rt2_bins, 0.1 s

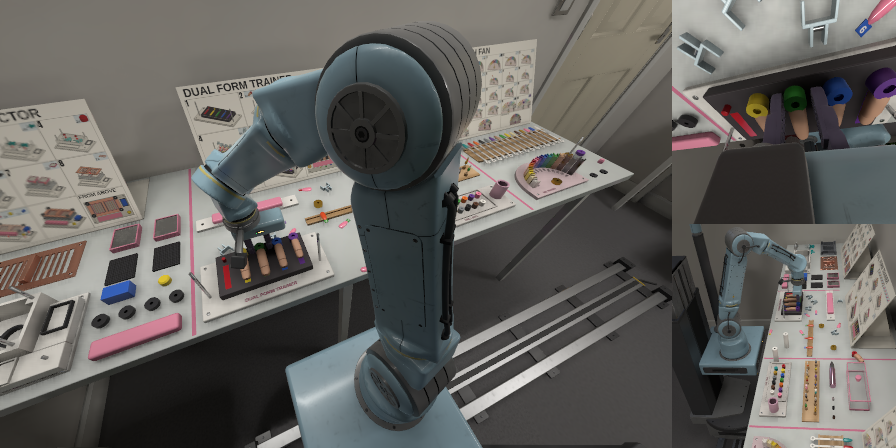R 392 198 46, 0 0 -100, -2 -100 0, 27. Base. Camera 13 155 502, 61 -26 -75, -38 -92 0

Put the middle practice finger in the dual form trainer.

0 128 129 131 128 128 128 127 128 128 128
